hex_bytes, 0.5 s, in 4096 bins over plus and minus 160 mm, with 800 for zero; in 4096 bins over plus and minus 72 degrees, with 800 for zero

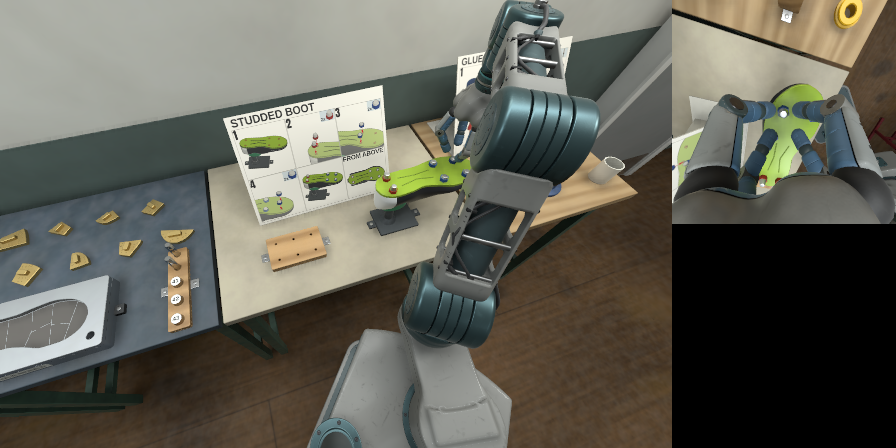R 304 476 526, 0 100 0, -19 0 -98, 37, tips 0 -28 157, 28 0 157, 0 28 157, -28 0 157. Base. Head 25 57. Camera 1493, 0 84 54, 100 0 0

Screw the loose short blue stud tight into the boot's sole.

7FA82D66B8008017636388006807FE98E800803800985801676800802800800800800800
